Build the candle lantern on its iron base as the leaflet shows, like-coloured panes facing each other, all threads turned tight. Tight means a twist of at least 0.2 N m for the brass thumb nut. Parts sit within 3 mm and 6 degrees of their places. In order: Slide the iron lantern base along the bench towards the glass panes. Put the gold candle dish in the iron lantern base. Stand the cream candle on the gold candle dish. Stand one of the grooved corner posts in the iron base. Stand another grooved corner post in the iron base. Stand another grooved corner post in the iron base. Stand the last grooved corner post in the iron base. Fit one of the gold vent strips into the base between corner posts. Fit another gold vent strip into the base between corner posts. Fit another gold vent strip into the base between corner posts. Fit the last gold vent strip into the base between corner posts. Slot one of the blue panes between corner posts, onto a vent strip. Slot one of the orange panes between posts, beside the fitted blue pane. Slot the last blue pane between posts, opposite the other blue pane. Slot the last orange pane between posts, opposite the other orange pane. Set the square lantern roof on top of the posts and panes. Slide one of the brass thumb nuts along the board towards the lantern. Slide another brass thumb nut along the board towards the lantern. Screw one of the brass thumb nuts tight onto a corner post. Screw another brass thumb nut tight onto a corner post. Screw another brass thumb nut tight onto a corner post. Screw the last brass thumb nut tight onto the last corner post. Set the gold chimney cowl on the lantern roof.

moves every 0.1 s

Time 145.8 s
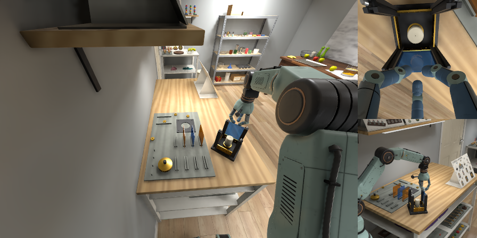C541 R587615378503600503470498595021t500481646i515509646m484509647e567531294 E495541

R445491501500525501500
R439502500500528502500
R438509500499529502500
R438513500499529502500
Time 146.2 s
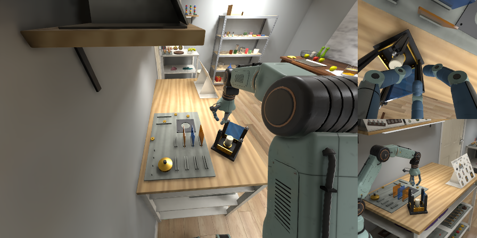C541 R562614378502600501510499600022t500481646i516509647m484510647e558529293 E495541

R443517500500526502500
R451518500500523502500
R468518501500516501500
R484518501500508501500
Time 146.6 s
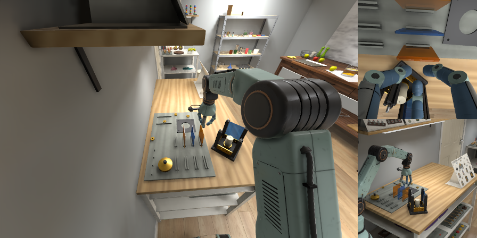C541 R541621378501600500542499591022t500481646i516509647m484510647e551532296 E495541

R494512500500503501500
hold
hold
hold
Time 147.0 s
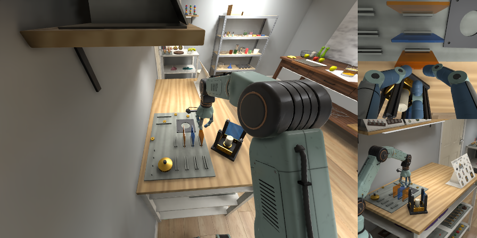C541 R539624378501600500544500590022t500481646i516509647m484510647e550533297 E495541

R499511500
R499522501t500504500i496498500m504497500
R499529501
R500530500t500504500i496498500m505497500
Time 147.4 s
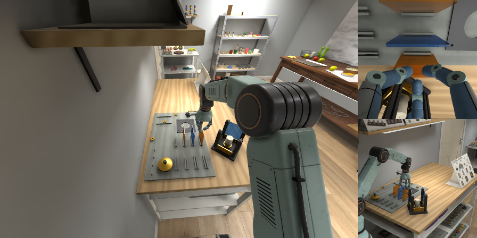C541 R539632379501600500544500590017t500484646i514508647m486508647e549535299 E495541

R500527500t500504501i495497500m505497500
R500523500t500504501m505498500
R500513500t500505500i495497500m505497500
Rt500506500i495497500m505497500
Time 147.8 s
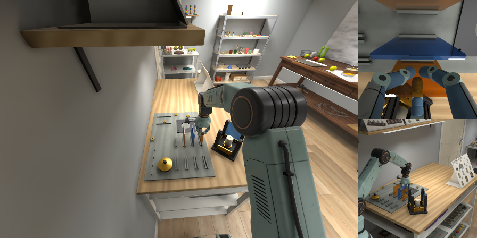C541 R539642379501600500544500590007t500488647i510505647m490506647e549538302 E495541

Rt500506499i500500499m501500499
Rt500507499i500501499
R500501500t500506497i492496496m510494495
R500499500t500513492i482490490m520488488
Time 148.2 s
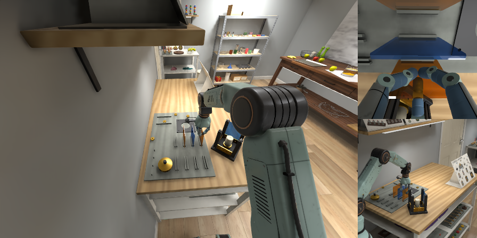C541 R539642378501600500544500590004t500492647i509505646m490507648e549538302 E495541

R500488500t500519487i474486482m528482479
R501474500t500521486i475487481m529482477
R503458499500501501500t500520487i475487480
R506447498500503501500
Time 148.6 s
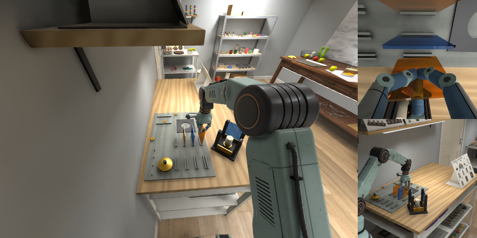C541 R540631378500600500545500590000t500493646i506502646m492506647e550534299 E495541

R513442496500505500500
R520442493500508500500
R530445490499512500500
R538452487499515500500
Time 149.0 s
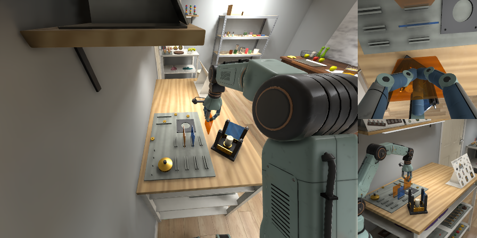C541 R548606376500600501555500583000t500493646i506502646m492506647e554527290 E495541

R547462484499518500500
R553471482500521500500
R558483480500523500500
R559492480499523500500
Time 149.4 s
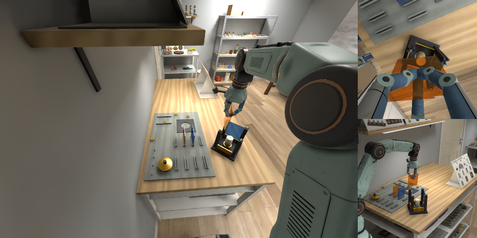C541 R570593368499600501578500563000t500493646i506502646m492506647e561521281 E495541

R555502482499521500500
R548511484499519499500
R533516488499513499500
R517516494500507499500
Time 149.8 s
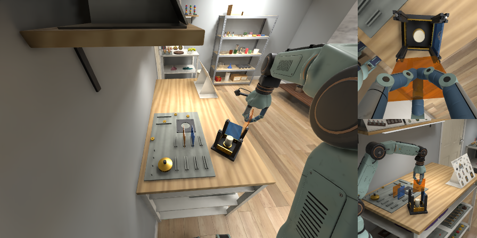C541 R590597361499600500592501540000t500493646i506502646m492506647e566520279 E495541

R507511498
hold
R500500500500500500500
hold
R500501500500501499500
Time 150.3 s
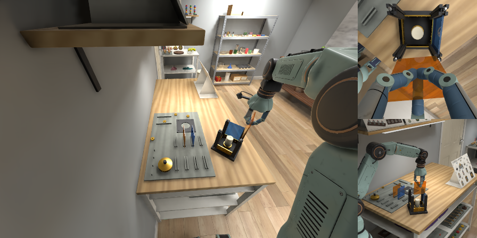C541 R592600360499600500593501538000t500493646i506502646m492506647e566520279 E495541

R499504500499505497500
R499508499499508495500
R499509499499506496500
R500507500
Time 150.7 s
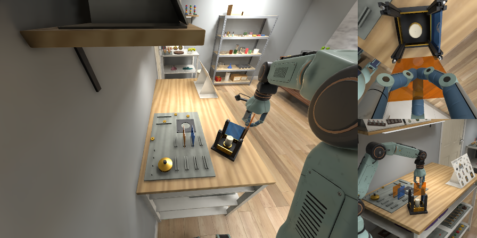C541 R592603360504600499595496530000t500493646i506502646m492506647e566520279 E495541

R500506500
R500505500
R500503500
hold
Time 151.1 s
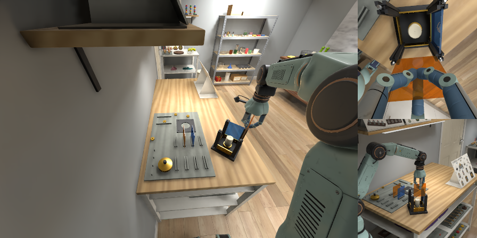C541 R592605360505600499595496530000t500493646i506502646m492506647e566521280 E495541

hold
hold
R500511500
R500523500
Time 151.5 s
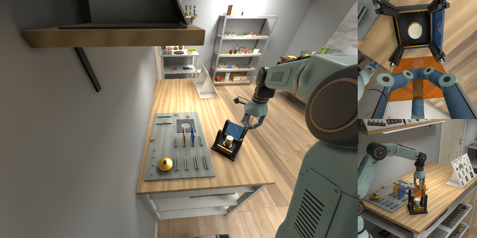C541 R592608360504600499595496530000t500493646i506502646m492506647e566521281 E495541

R500531500
R500534500
R500536500
R500534500500501500500
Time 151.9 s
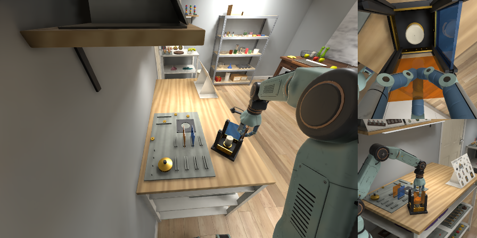C541 R592623360504600498595496530000t500493646i506502646m492506647e567524285 E495541

R500527499
R500520499
R500514500
R500509500
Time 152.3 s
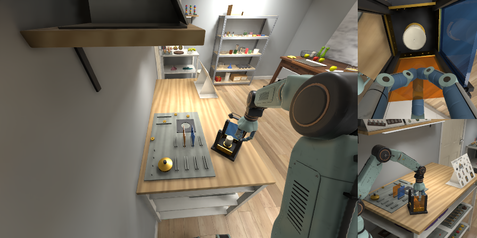C541 R592631360504600498596496529000t500493646i506502646m492506647e568526288 E495541

R500505500
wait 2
R500501500t500510494i486493491m515490490
Rt500500501i499500500m501500500
Rt500498500i502501500m498501500
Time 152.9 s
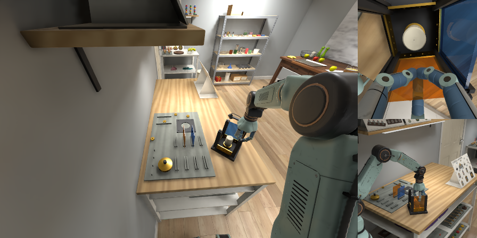C541 R592631360505600499596496529002t500491647i507502646m491507648e568526288 E495541

R500499500t500496500i503502500m497502500
R500490499t500493499i507505500m494503499
R500479500t500493500i507506501m494502499
R500468500t500495500m496501499
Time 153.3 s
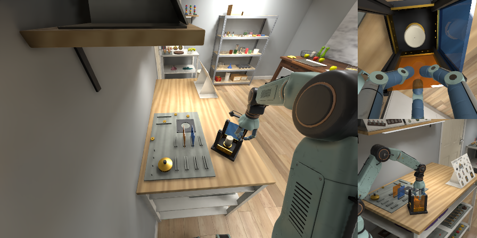C541 R592625360504600499596496529016t500484647i513506646m485509647e567525287 E495541

R498462501500499500500t500496500i504504501m497501500
R486464504500495500500t500497500
R471470507499490500500
R457483511499485501500
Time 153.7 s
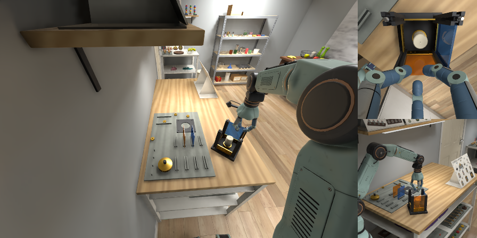C541 R584611362505600499592496539022t500481647i516509647m484510647e564522282 E495541

R448495514499482502500
R444501516499481502500
R444503515500480502500
R444505515500480502500
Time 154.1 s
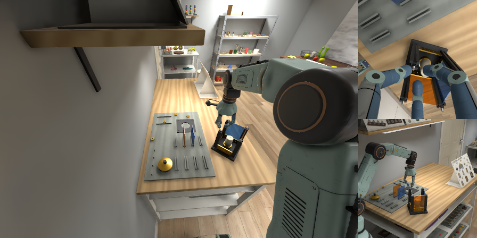C541 R560611369503600499577498564022t500481647i516509647m484510647e558523285 E495541

R444507515500480502500
R445511515500481502500
R446513515500481502500
R451515513500483502500
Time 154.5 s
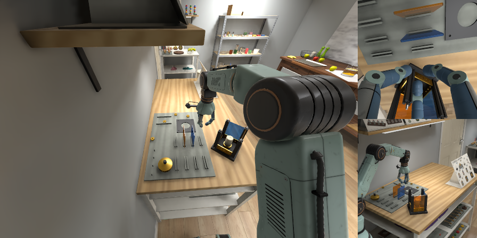C541 R536616375501600499555500583022t500481647i516509647m484510647e550529292 E495541

R458517511501485501500
R472519507501490501500
R486518504500495501500
R496510502
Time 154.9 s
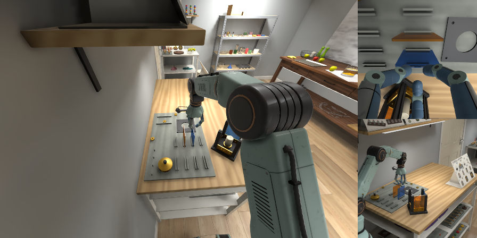C541 R526624378501600499545501590022t500481647i516509647m484510647e545534298 E495541

R499503500
hold
R500500500
R500502500
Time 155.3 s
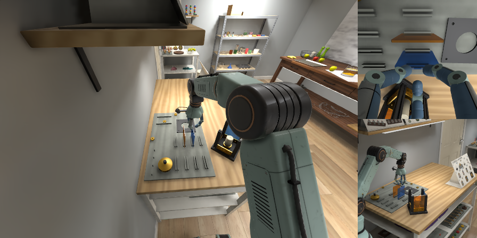C541 R525624378500600499545500589022t500481647i516509647m484510647e544534298 E495541

R500511500501500501500
R500521500502499501500t500505500i495497500m505497500
R500529500
R500531500t500505500i495497500
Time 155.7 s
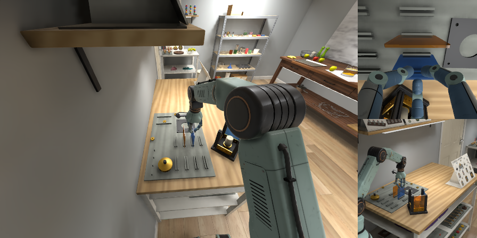C541 R525634378500600501544500590014t500485647i513507647m487508647e544535299 E495541

R500529500t500505500i494497500m505497500
R500523500t500505500i495497500m505497500
R500513500t500505500i494497500m505497500
Rt500505500i494497499m501499499
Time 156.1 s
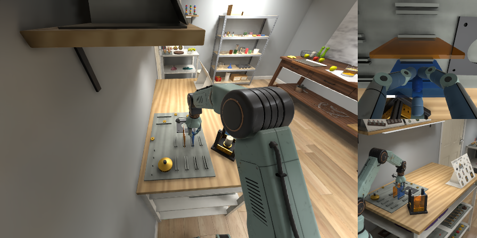C541 R525641378500600501544499590005t500490647i508504648m490506648e544539302 E495541

R500501500t500506500i499500499
Rt500505498i493497496m508495496
Rt500511493i484491489m519489489
R500499500t500518487i475486481m527484481
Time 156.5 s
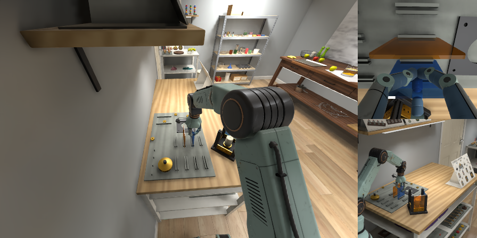C541 R525642378500600501544499590001t500492647i506503647m490505647e544539302 E495541

R500490500t500520486i473485478m529483478
R501478499
R506466497500497500500
R514458494500493500500
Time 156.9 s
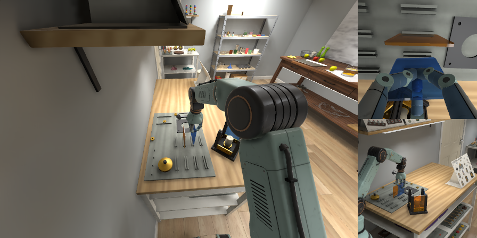C541 R527631377500600501541499591000t500493646i505502646m491505647e545535299 E495541

R523455490500489500500
R530455486499485500500
R535457484499482500500
R537461483500481499500
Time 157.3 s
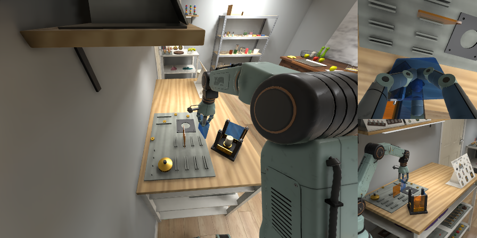C541 R540612371499600501519499598000t500493646i505502646m491505647e551526289 E495541

R540465482500480499500
R542467482499479499500
R545470480499477499500
R545475480499477499500
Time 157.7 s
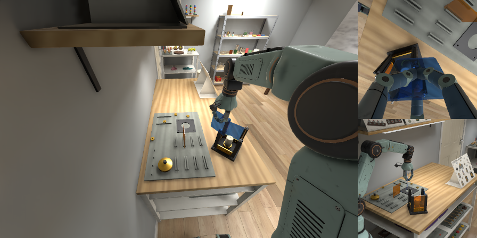C541 R559598363499600501486499599000t500493646i505502646m491505647e556519278 E495541

R543485481499478499500
R538496483499480499500
R526508490500487499500
R512515496500494499500
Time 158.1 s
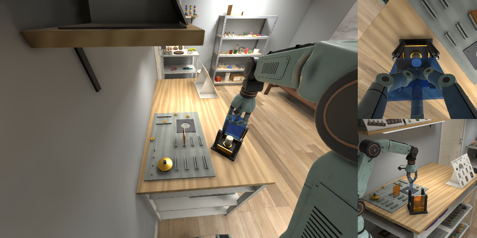C541 R573598357499600501463499593000t500493646i506502646m491505647e560516272 E495541

R503511499
hold
hold
hold
R499503500502501500500
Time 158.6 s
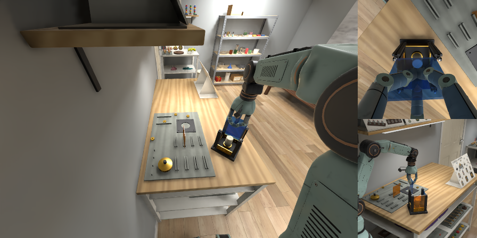C541 R573600357500600501462499593000t500493646i506502646m491505647e560517273 E495541

R499506500503502500500
R499507500503502500500
R499506500
R500506500
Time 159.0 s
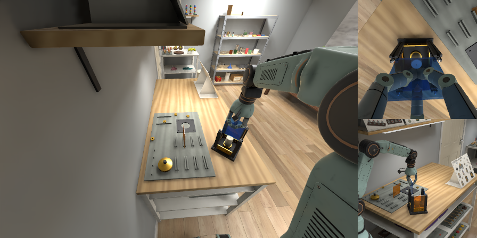C541 R573603357500600504464496593000t500493646i506502646m491505647e560516272 E495541

R500505500
hold
hold
R500500500
hold
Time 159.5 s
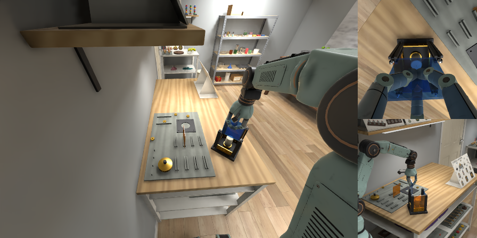C541 R573605357500600504464496593000t500493646i506502646m491505647e560516272 E495541

R500502500
R500511500
R500522500
R500530500
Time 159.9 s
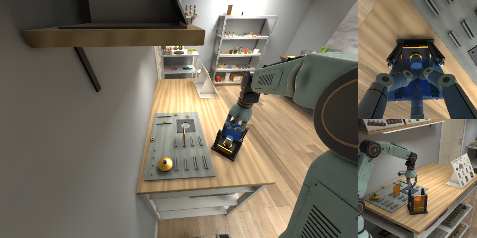C541 R573609357500600504464496593000t500493646i505502646m491505647e560517273 E495541

R500534500
R500534500
R500534500
R500527500
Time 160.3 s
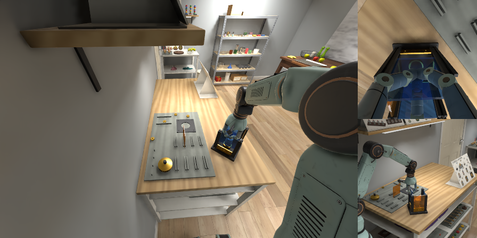C541 R573624357500600504464496593000t500493646i506502646m491505647e561520279 E495541

R500521500
R500514499
R500509499
R500504500
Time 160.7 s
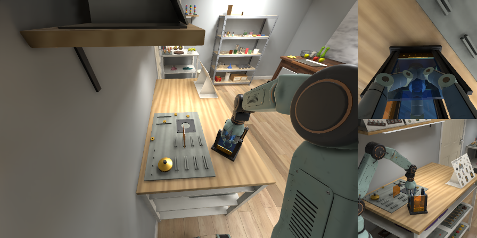C541 R573632357500600504464496593000t500493646i506502646m491505647e561521282 E495541

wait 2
R500500500t500510494i486493491m515491491
R500499500t500500501i499500500m501500500
Rt500498500i502501500m498501500
R500498500t500496500i503502500m497502500
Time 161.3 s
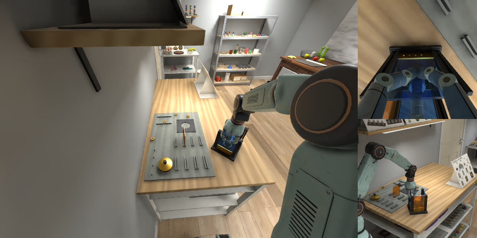C541 R573631357500600504464496593003t500491647i507502647m489506648e561521282 E495541

R500489500t500493499i508505499m494504499
R500478500t500493500i507505500m495504499
R500468500m498502499
R499462501500498500500t500496501i504504501m498501500
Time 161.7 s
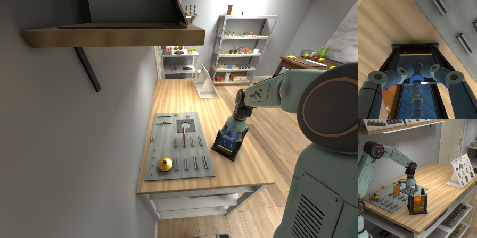C541 R573623357500600505464496593017t500484646i514507646m484509647e561519278 E495541

R490465503499489500500t500497500m499500500
R480473507499478499500t500498500
R472486510499469499500
R467495512499463499500
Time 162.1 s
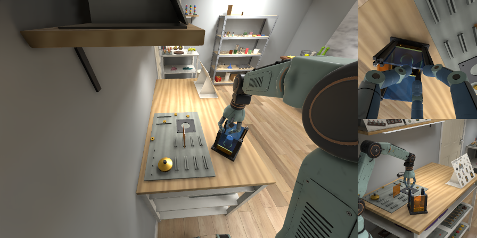C541 R565611359500600504439497579022t500481647i516510647m483509647e558518276 E495541

R466500512499461499500
R466502512500461499500
R466504512500462499500
R465504512499461499500
